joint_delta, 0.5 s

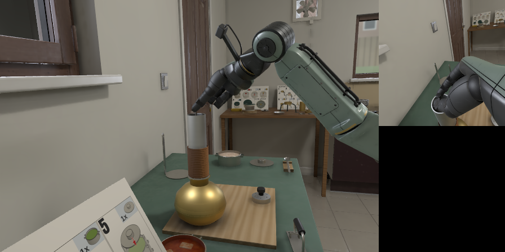R joints -8 29 109 -32 -89 85, 767 -1 344, 70 19 -69, 26 -97 0, 0, tips 20 42 148, 22 68 150, 8 54 76, -13 52 67. Torso joints 720. Camera 485 672 426, 41 -89 -19, -91 -41 -5

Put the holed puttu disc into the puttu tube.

R500491497500511507500t502509498i501492498m500500500r500500500
